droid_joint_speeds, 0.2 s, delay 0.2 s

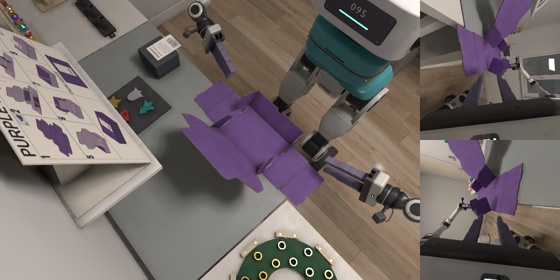R joints 34 81 -68 98 163 -55 -28, 379 -239 859, 16 93 -34, -1 -34 -94, 40. L joints 25 79 -56 96 159 -59 -25, 383 242 861, 14 -93 -33, 1 -33 94, 41. Torso joints 335. Base. Camera 880 244 1767, -26 -32 -91, -76 64 0

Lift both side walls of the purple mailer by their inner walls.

[-0.92, -0.29, 0.91, -0.24, -0.02, -0.26, -0.13, 0.69, -0.85, -0.26, 0.82, -0.23, 0.02, -0.22, -0.18, 0.68, 0.007, 0.000, 0.000, 0.00]
